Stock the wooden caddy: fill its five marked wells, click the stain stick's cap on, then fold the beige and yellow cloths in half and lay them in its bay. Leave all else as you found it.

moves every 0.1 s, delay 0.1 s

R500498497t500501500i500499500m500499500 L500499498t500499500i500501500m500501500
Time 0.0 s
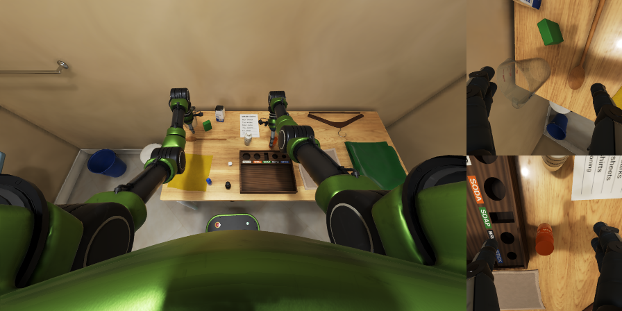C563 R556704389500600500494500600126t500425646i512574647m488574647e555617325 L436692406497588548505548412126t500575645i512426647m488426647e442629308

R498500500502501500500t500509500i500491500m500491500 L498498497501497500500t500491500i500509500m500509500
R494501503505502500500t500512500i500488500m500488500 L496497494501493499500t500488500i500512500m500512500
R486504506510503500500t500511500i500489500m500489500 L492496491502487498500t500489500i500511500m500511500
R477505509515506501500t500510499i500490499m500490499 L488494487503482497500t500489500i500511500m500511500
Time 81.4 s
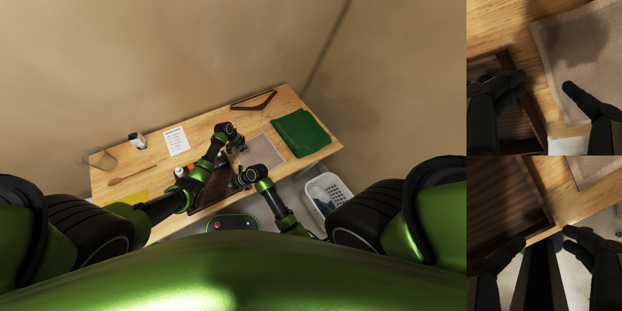C563 R509711307504600501600496507050t500466645i512533646m488533646e566651232 L504713365497600500600503507049t500534645i512467646m488468646e459645284

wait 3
R499499500 B500498502
B502491506
B504481513
B507471520
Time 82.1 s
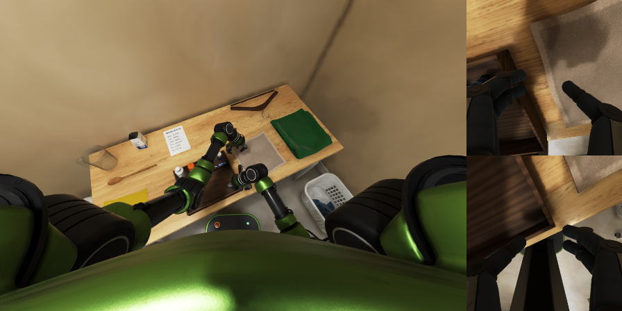C563 R510711308504600501600496507050t500466645i512533646m488533646e568651233 L505713366497600500600503507049t500534645i512467646m488468646e461645284

B509462526
B511453531
B513447536
B514442540
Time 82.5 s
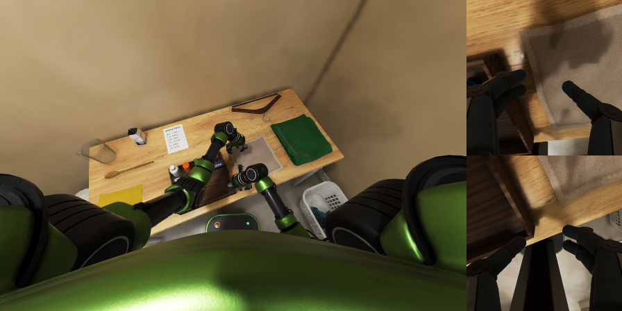C563 R509711308504600501600496507050t500466645i512533646m488533646e563651231 L504713366497600500600503507049t500534645i512467646m488468646e457645284

R500500499 B515439543
B516437544
B517437544
B516437543
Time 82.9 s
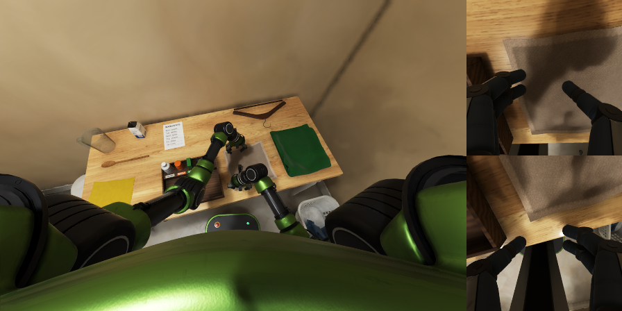C563 R509711308504600501600496507050t500466645i512533646m488533646e566651233 L504713366497600500600503507049t500534645i512467646m488468646e459645284

B515440542
B514444539
B512450535
B510457530
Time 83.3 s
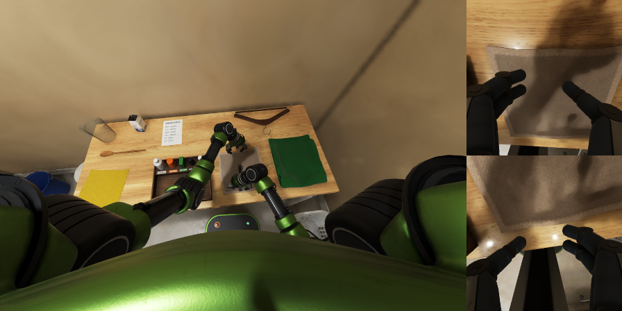C563 R509711307503600500600497507050t500466645i512533646m488533646e563651231 L503714365496600500600504507049t500534645i512467646m488468646e456645283

B508466524
B506475517
B503485510
hold
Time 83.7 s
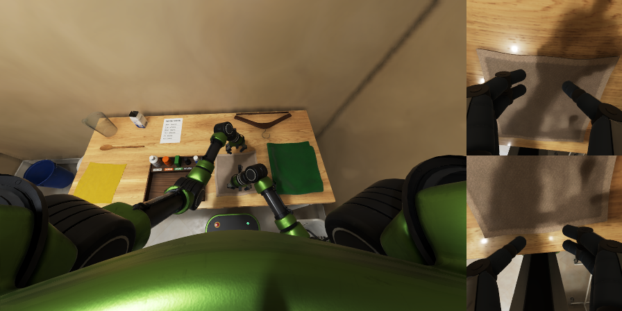C563 R508711307503600500600496507050t500466645i512533646m488533646e565651232 L503714365496600500600504507049t500534645i512467646m488468646e457645283

hold
R498502498 L497501498 B500500500
R498518499500499500500 L496515498500499500500
R499535500500498500500 L495530498500498500500
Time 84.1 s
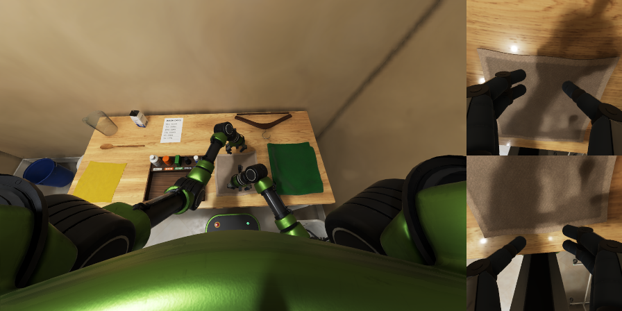C563 R510713307504600501600496508050t500466645i512533646m488533646e567651233 L504714365497600500600503507049t500534645i512467646m488468646e460645284

R498547500 L493541498500497500500
R497546499500497500500 L491541497500497500500
R497533498 L492529497
hold
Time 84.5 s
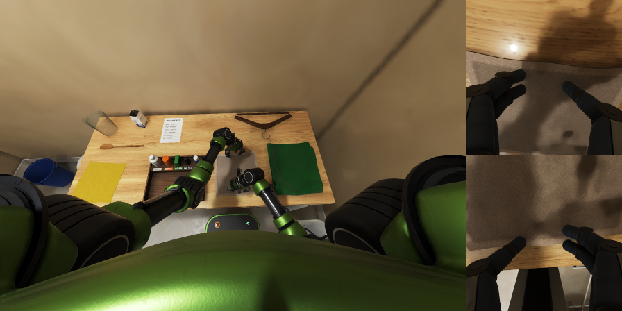C563 R508728307504600500599496511050t500466645i512533646m488533646e565652235 L500728364497600499599503510049t500534645i512467646m488468646e458644285

hold
R499501499
hold
hold
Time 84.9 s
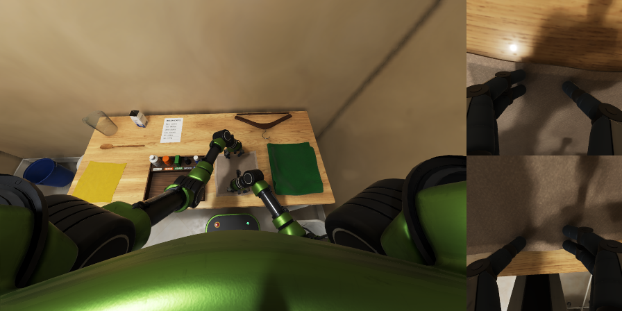C563 R508728307504600500599496511050t500466645i512533646m488533646e565652236 L500728364497600499599503511049t500534645i512467646m488468646e459644285

R500501498500501499500 L502500500501501501500
R501502497500502499500 L504501501
R501504497 L504503500
R501505498 L502505500
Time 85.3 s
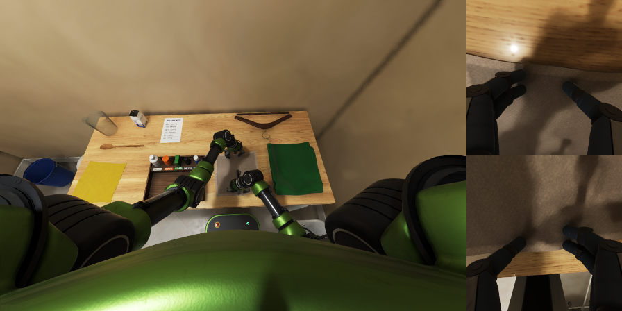C563 R508729307505600500599495509050t500466645i512533646m488533646e565652235 L501729365496600500599504510049t500534645i512467646m488468646e459644286

R500504499
hold
hold
Lt500501501
Rt500499501
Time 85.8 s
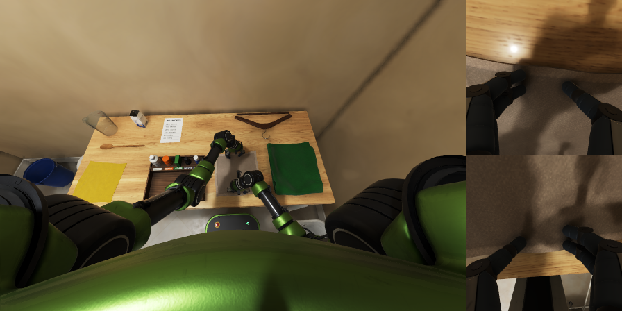C563 R508730307504600500600496509049t500467645i512533646m488533646e565652236 L501730365496600500599504510049t500533645i512467646m488468646e459643287

Lt500502501
R500502499 L499502499
R500503499 L499503499
R500504499500500500500t500503500i500498500m500498500 L500504499t500498500i500501500m500501500
Rt500507498i500494499m500494499 L500503499500500500500t500494499i500504500m500504500
R501503499500500501500t500512497i500490498m500490498 L499503499500500499500t500489498i500508499m500508499
Rt500514497i500489498m500489498 Lt500486497i500511498m500511498
R501502499500500501500t500512497i500490498m500490498 L498502498500500499500t500487497i500511498m500511498
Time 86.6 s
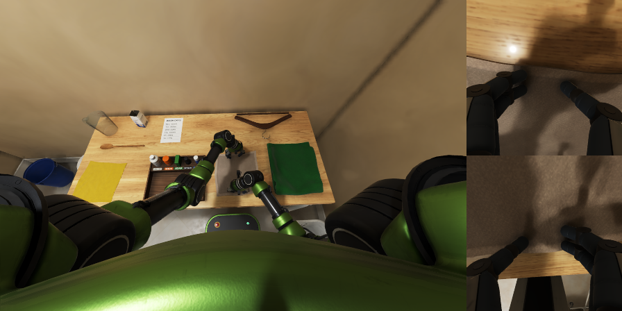C563 R508730307503600500600497509032t500477643i512525645m488525645e565652236 L502730365498600500600502510034t500525644i512473646m488473646e459643287

R501501499500500501500t500507499i500493499m500494499 L499502498500500499500
R500502499500500502500t500502501i500497501m500497501 L499502498500500498500t500497500i500504500m500504500
R500502499500500502500t500499502 L499502499500500498500t500501502i500501501
R500502499500500502500t500500501i500499501m500499501 Lm500500501
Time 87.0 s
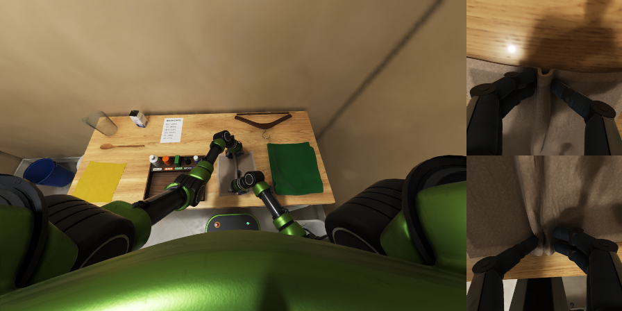C563 R508731307501600500600499509020t500483643i512520645m488520645e565652235 L501731365499600500600501509020t500517643i512480645m488480645e459643287

Rt500499501m500499501 L499502499500500499500t500502502
Rt500503500i500496500m500496500 Lt500498500i500503500m500503500
Rt500508498i500493499m500493499 Lt500493498i500507499m500507499
Rt500509497i500492498m500492498 Lt500491497i500508499m500508499
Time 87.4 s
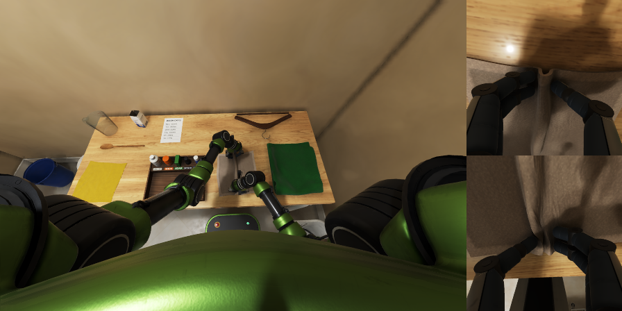C563 R508731307500600500600500509016t500485643i512517645m488518645e565652235 L501730365500600501600500509017t500516643i512482645m488482645e459643287

Rt500508497i500493498m500493498 Lt500491497i500508498m500508498
R500502498t500506498i500494499m500494499 Lt500493498i500506499m500506499
Rt500505499 Li500505499m500505499
R500502498 Lt500496500i500504500m500504500
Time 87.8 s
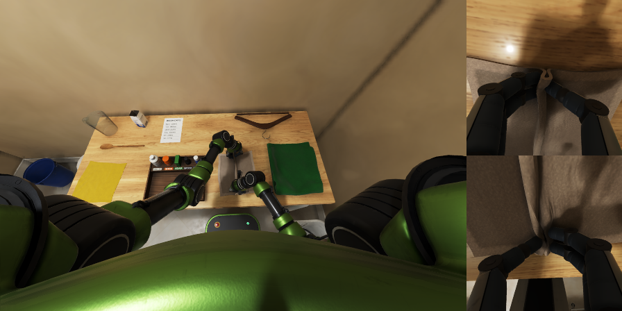C563 R508731307500600500600500509007t500489642i512513644m488513644e565652235 L501731365500600500600500509002t500508641i512489643m488489643e459643287

Rt500505499i500495499m500495500 L500502498t500496499m500505499
Rt500506498i500494499m500495499 Li500504500
R500503498 Lt500495498i500505499m500506499
Rt500507498m500494499
hold
Ri500494499 Lt500494498i500505499
R500503498t500507497i500493498
Rm500494498
R500503498t500508497i500493498 Lm500506499
Lm500506498
Li500506498
R500500498m500494498 L500501499
R500489498 L500489499m500506498
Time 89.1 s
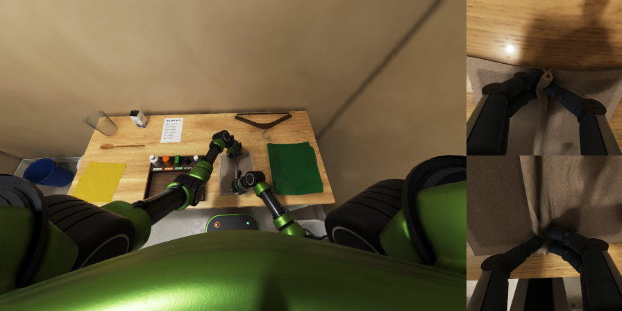C563 R508730307500600500600500509005t500490643i512512645m488512644e565652235 L501731365500600500600500509001t500508642i512490644m488490644e459643287

R500475498499499500500 L499475498500499500500
R501461498500498500500i500493498 L498460498500498500500t500493497
R502452496500496500500m500493498 L497451496500497500500
R503448493500493500500 L493447492500494500500
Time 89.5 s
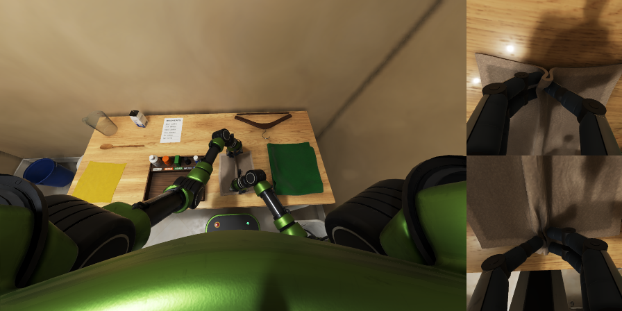C563 R508720306500600500599500511004t500490643i512512645m488511644e566651232 L501721364500600500599500511000t500508642i512490644m488490645e457646282

R505445491500490500500t500508497i500492497 L488445488500490500500
R506445488500487500500 L481445483499486500500
R506447485501485500500m500493498 L474447478499484500500
R503455482502484500500 L465455472499481500500
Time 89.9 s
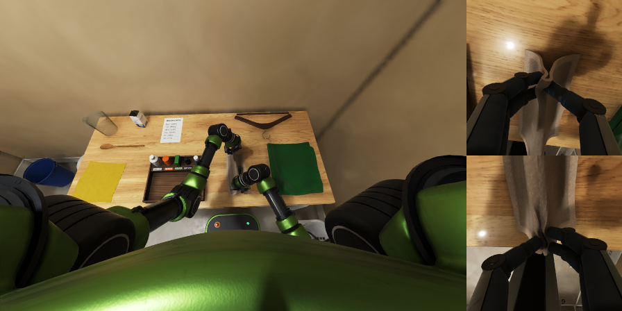C563 R510705304499600500598501521004t500490643i512511645m488511645e567651230 L497705361500600500598500522000t500508642i512491644m488490645e454649273

R499464480504483501500t500509496 L457464466500479500500
R494474479505484501500i500492497 L451474462499477500500
R491480479506484501500 L448480460498477501500
R488484480506485500500 L447484459496477501500
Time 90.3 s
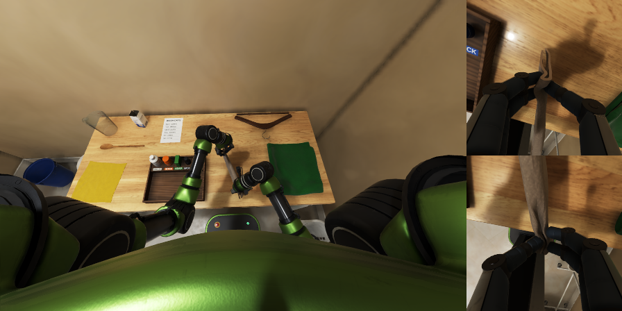C563 R510693298498600505592500539003t500490643i512512645m488510645e570649228 L484694350501600500590499544000t500508642i512491644m488490645e448653258

R487487482505485499500 L448486458495477502500
R486488484505485497500 L449488458493477502500
R484488485505486497500 L450489457492478501500
R481489487505485497500 L450490458491479501500
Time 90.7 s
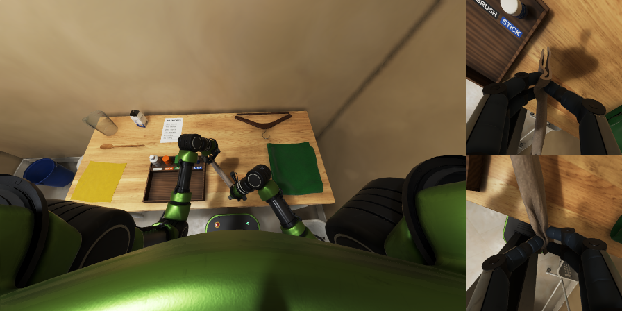C563 R505689292498599512583495555003t500491643i512512645m488510645e574649230 L465689335500600493574504567000t500507642i512491644m488490645e445654244

R478491488506485499500 L448491458492479500500
R474493491507484502500m500494498 L446493460493480500500m500507498
R470495493508483505500 L445496462495480499500
R468497495508483507500 L445498464496481497500
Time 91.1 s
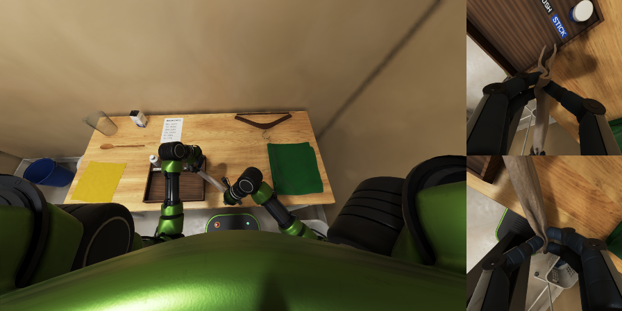C563 R497686289495598519572491568002t500491643i512511645m488509645e575650235 L448686322504599486557509582000t500507642i512491644m488490645e447653233

R466499496507482508500 L446499466496482496500
R465499497506483508500i500492497 L447499466496483495500
R464499498505483507500 L448500467497483495500
R464499498503484505500 L449500467498483496500
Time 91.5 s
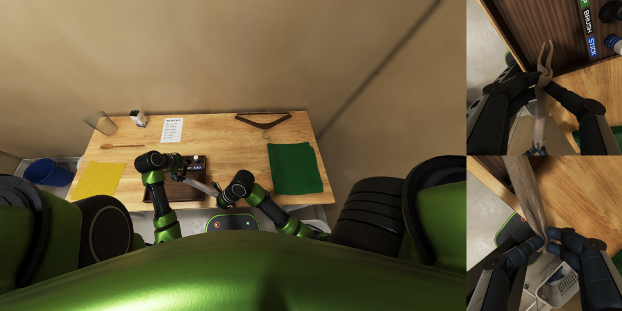C563 R486686289483596524559491581002t500491643i512511645m488509645e573651240 L431686311513598484539510591000t500507642i512491644m488491645e454652229

R464499499502485503500 L451500467499483497500
R464500500501487502500 L453500467499484499500
R463500500500488501500 L454500468499484500500
R462500501500490501500m500494498 L455500470500485501500
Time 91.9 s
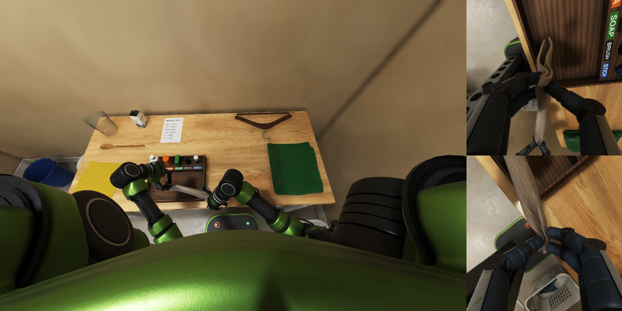C563 R475686288477595522547490588002t500491643i512511645m488509645e565653247 L418686302519597486524509597000t500507642i512491644m488491645e460652231

R461500501500492500500 L456500472501486502500
R460502502500493500500 L456502476503487504500
R459503503500493500500 L457503480504488505500
R460505505500493500500 L459505484505490506500
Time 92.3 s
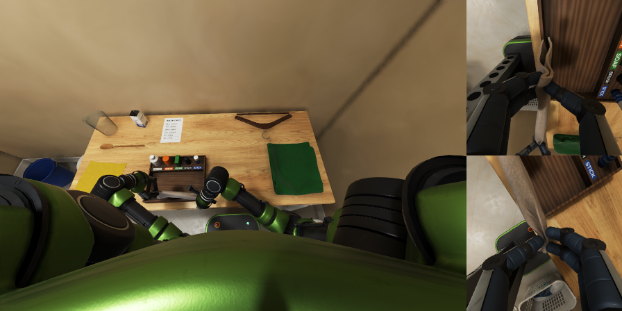C563 R462686289475595520538490592002t500491643i512510645m488509645e554654254 L403686293519598491508508599000t500507642i512491644m488491645e462652236

R462507506500493500500 L462507488505491506500
R467511507499494499500 L467512493504493506500
R473516509499494497500 L473516498504494505500
R481521511498496496500 L482522503503496504500
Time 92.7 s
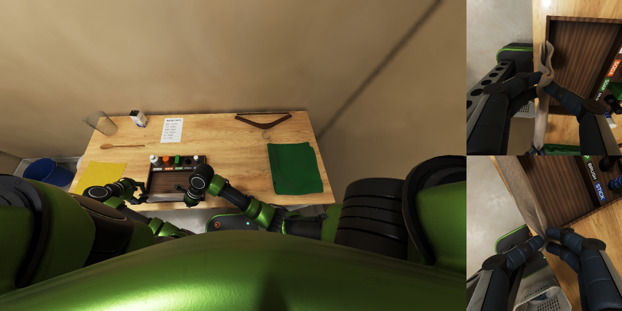C563 R450689291475595518531491594001t500491643i512510645m488509645e543653259 L391689290513599498498502600000t500507642i512491644m488491645e461652240

R488525513498497494500 L489525508502497503500
R494527515498497494500 L495527512501498503500
R497527517499497494500 L498526515500499503500
R499526519499497494500 L500526519500500504500
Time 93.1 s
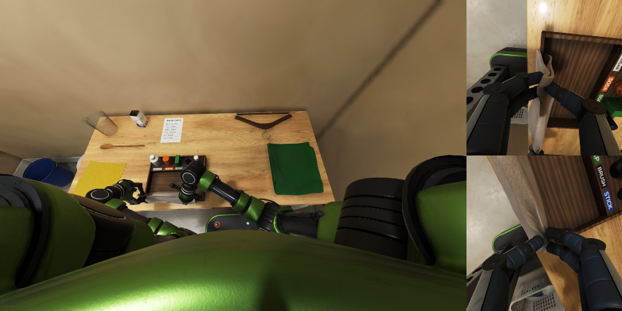C563 R446697295481597515527491596001t500491643i512510645m488509645e536651263 L387698292510599500495500600000t500507642i512491644m488491645e460652239

R500524522499496494500 L500525521500500505500
R500524523499496494500 L500524524501500505500
R500523525499495495500 L500523525501500505500
R500523526499495495500 L501523526500500505500
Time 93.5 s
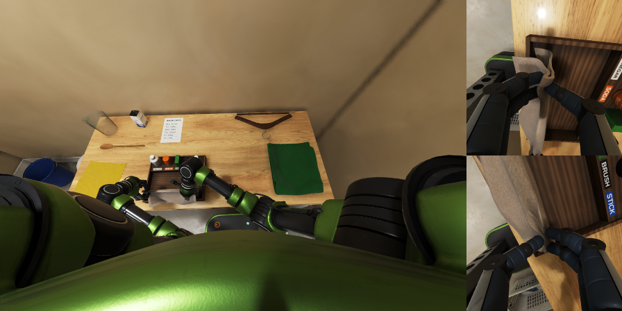C563 R445706302487598513522490597001t500491643i512510645m488509645e530649268 L386706300506600500495500600000t500507642i512491644m488491645e458653238

R500523526499496496500 L501523526500500505500
R500523526500497497500 L501523526
R500523525500498498500 L500522525i500505498
R500522524 L500521524501500502500
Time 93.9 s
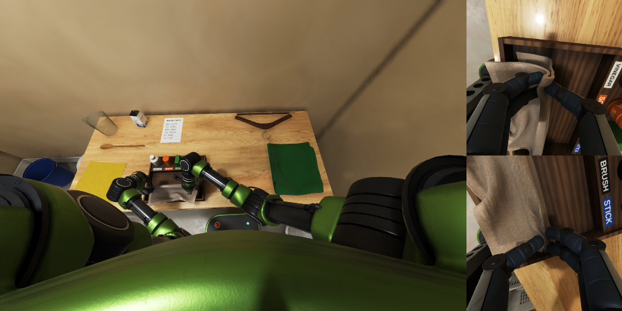C563 R445715312491599511517490598001t500491643i512510645m488509645e523645275 L386715309501600499495501600000t500507642i512491644m488491645e455653239

R500521523 L500521523
R500520521 L500520522
R500519521 L500519521
R500518519 L501518519
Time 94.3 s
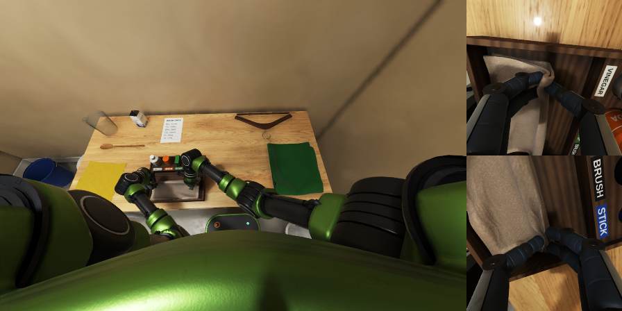C563 R444721319491599511517491598001t500491643i512510645m488509645e519641280 L386721316500600500495500600000t500507642i512491644m488491645e450654242

R501516517 L500515517
R501510511 L501510511
R501505506
L501501501
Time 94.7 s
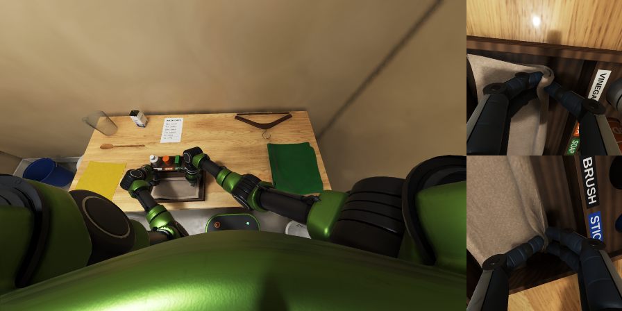C563 R444726324491599511517490598001t500491643i512510645m488509645e515638284 L386726321500600500495500600000t500507642i512491644m488491645e448654244

hold
hold
hold
hold
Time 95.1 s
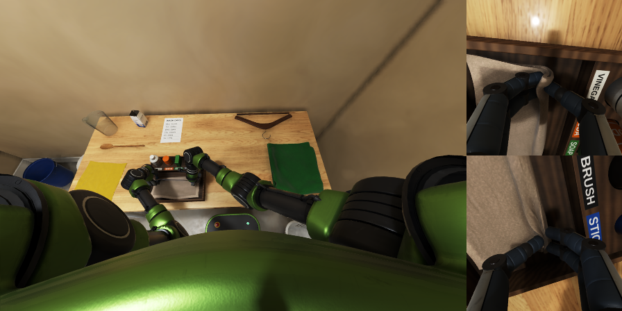C563 R444726324491599511517490598001t500491643i512510645m488509645e515638285 L385726321500600500495500600000t500507642i512491644m488491645e447654244

hold
hold
R502499499 L501499499
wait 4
Rt500505499i500496499m500497499 Lt500497499i500502499m500503498
Rt500497501i500502500m500503500 Lt500504502i500497501m500497500
Rt500492502i500506501m500507501 Lt500509503i500493502m500493501
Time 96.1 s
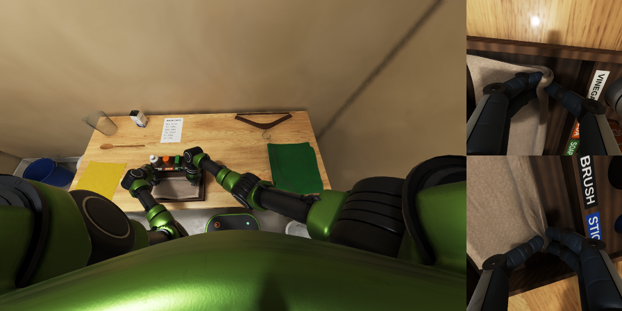C563 R444726324491599511517490598002t500491644i512511646m488510645e515638285 L385726321500600500495500600001t500508642i512490645m488490645e447654244

Rt500491502i500506501m500507501 Lt500510503i500493502
Rt500492502i500505501m500506501 Lt500509503i500494502m500495502
Rt500495501i500504501m500504501 Lt500505501i500495501m500496501
R500499501t500498500 L501499501i500497500
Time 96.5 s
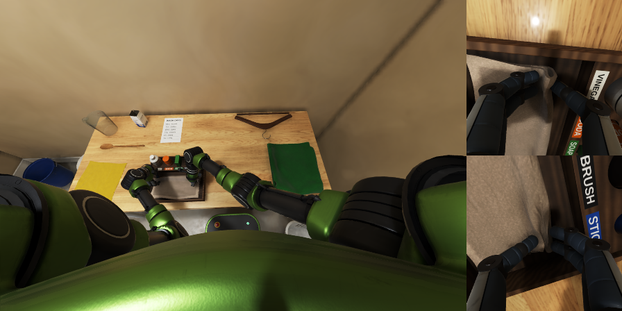C563 R444726324491599511517490598018t500482646i512517646m488517646e515638285 L385726321500600500495500600018t500518646i512484647m488484647e447654244

R500498502t500498500i500503500m500503500 L501498503t500502500i500497500m500497500
R500496504m500502500 L501497505
R501494505t500497500i500503500m500503500 L501494505t500503500i500497500m500497500
R501491505 L500491505
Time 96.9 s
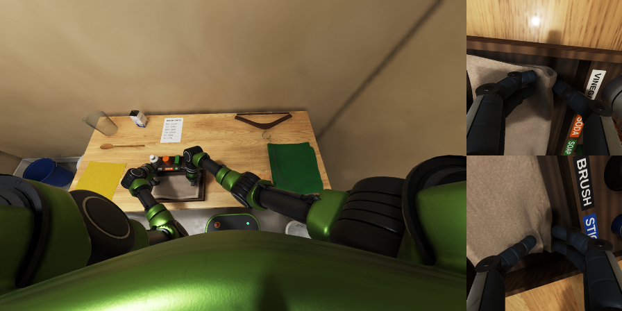C563 R444725326491599511517490598023t500479645i512520647m488520647e515637286 L385725323500600500495500600024t500521646i512480647m488480647e447654245

R501488505t500497500i500503500m500503500 L500487504t500503500i500497500m500497500
R501483504 L500483504
R501479502t500496500i500504500m500504500 L501478502t500503500i500497500m500496500
R502474501500503500500t500489500i500511500m500511500 L502472501500504500500t500511500i500489500m500489500
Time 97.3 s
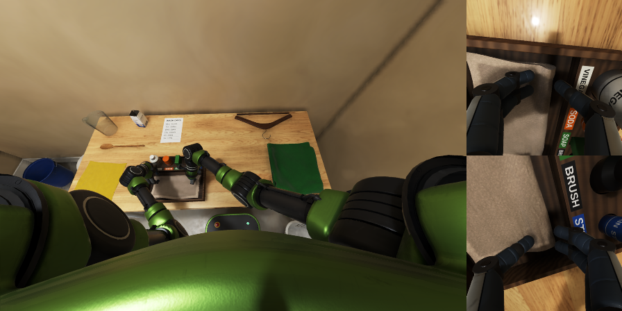C563 R444721327491599511517490598029t500477646i512522647m488522647e516638285 L385721324500600500495500600029t500523646i512478647m488478647e447654245

R502470501500507499500i500511500 L505468500500508500500i500489500m500489500
R504468504500514499500t500492500 L511468499500515500500
R507470506499519499500m500504500 L519471499499520500500
R511473511499522499500 L527477499499524499500
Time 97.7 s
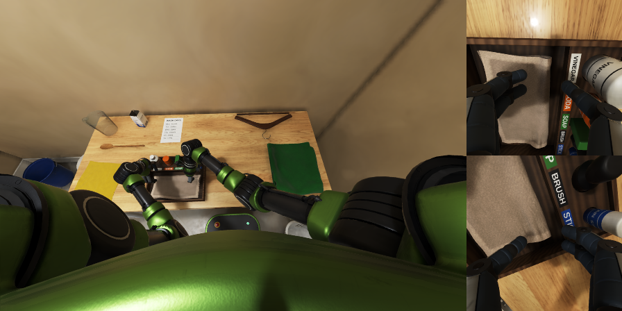C563 R445711328493599512529490595049t500466646i512533647m488532647e519640283 L388711324500600500508500600049t500533646i512467647m488467647e447654245

R514476514499524499500 L533482499499525499500
R517479517499524499500 L536488499500526500500
R518481519498525499500 L538492498500526500500
R519484521498524500500 L539495498500525500500
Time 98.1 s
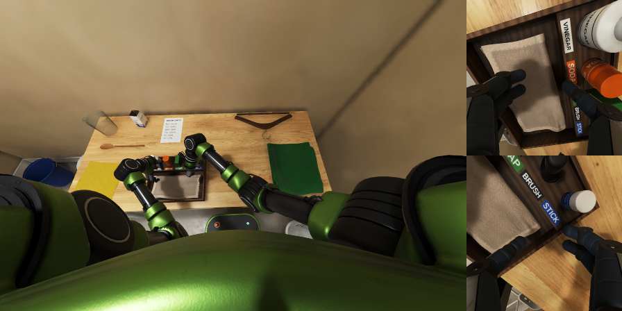C563 R450703335498599511556492582050t500466646i512533647m488533647e523642283 L400706324499600499539501592050t500534646i512467647m488467647e449654242

R520487522499524500500 L539496498500525500500
R521488522499524500500 L539498498499525500500
R521489523499525499500 L539499499499526500500
R521490522498525499500 L539499499500526499500
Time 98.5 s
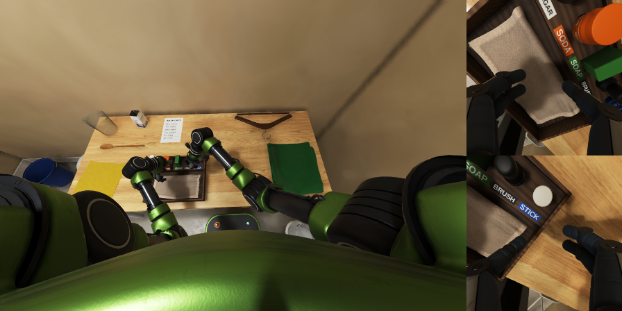C563 R456700341501599510574492567050t500466646i512533647m488533647e527643284 L411706324499600499561502579050t500534646i512467647m488467647e450654240

R521492523498525500500 L539500498500526499500
R521493523499524500500 L539501498500525500500
R522493523499524500500 L539502498500525500500
R522493523499524500500 L539502498500525500500
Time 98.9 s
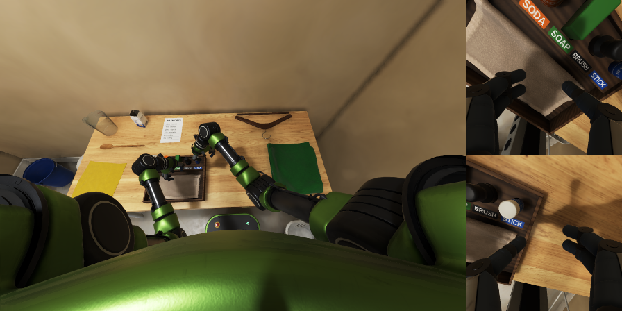C563 R462698349504600507589493544050t500466646i512533647m488533647e530644285 L423706324498600499581502559050t500534646i512467647m488467647e450653238

R522493523499524500500 L539503498500526500500
R521494524499525501500 L539503499499526500500
R521494524499525501500 L538503499499526500500
R522495523499524501500 L538503499500525500500
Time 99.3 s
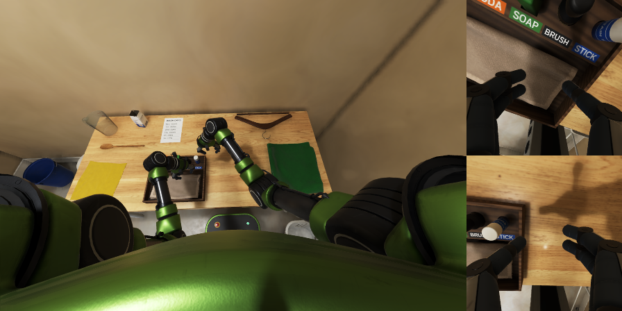C563 R469696357505600504598494518050t500466646i512533647m488533647e532644287 L435707324497600499594503533050t500534646i512467647m488467647e449653237

R522494523499524501500 L538504498500525500500
R522495523499524501500 L539504498500525500500
R522495523499524501500 L539504498500526500500
R520495522499523501500 L539504498500526500500
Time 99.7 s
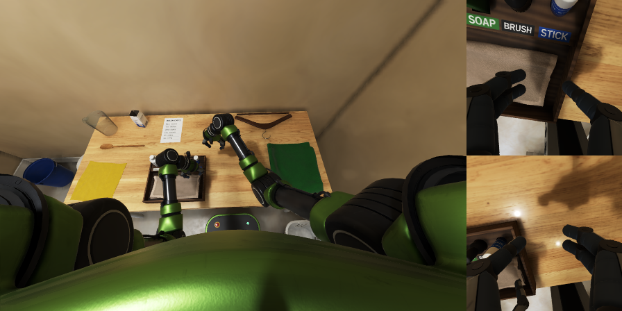C563 R475695365505600501600495491050t500466646i512533647m488533647e534644288 L448709324496600500600504505050t500534646i512467647m488467647e447653238

R519495520499521501500 L538504498500525500500
R515496516500517500500 L535503499500523500500
R511497511500512500500 L531503499500520500500
R506498506 L524502498500516500500
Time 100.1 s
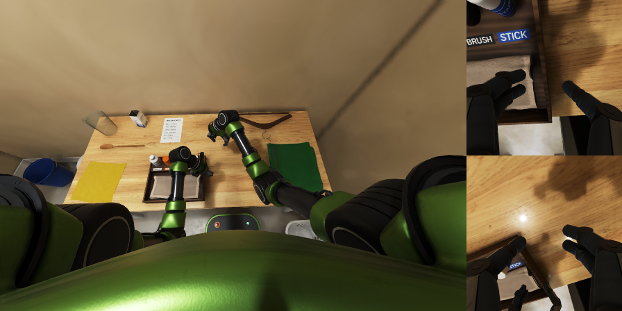C563 R481693371504600499595496470050t500466646i512533647m488533647e536643290 L460710324496600501597504476050t500534646i512467647m488467647e446654241

R503499502500503500500 L517501498500512499500
L510500499
L505500499
L502500499500501500500
